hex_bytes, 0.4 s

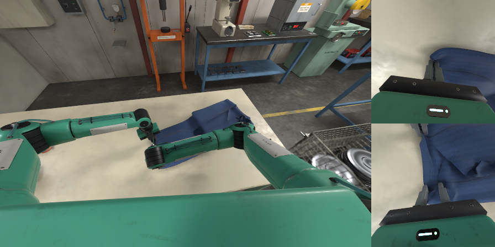R -134 650 261, -8 94 33, 90 -7 43, 28. L -197 653 387, 4 100 2, 90 -5 44, 4. Base. Head -3 52. Camera 1468, 0 79 62, 100 0 0

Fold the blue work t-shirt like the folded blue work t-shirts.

8038258038157FF805CB7800800800800800800F77800800800800800
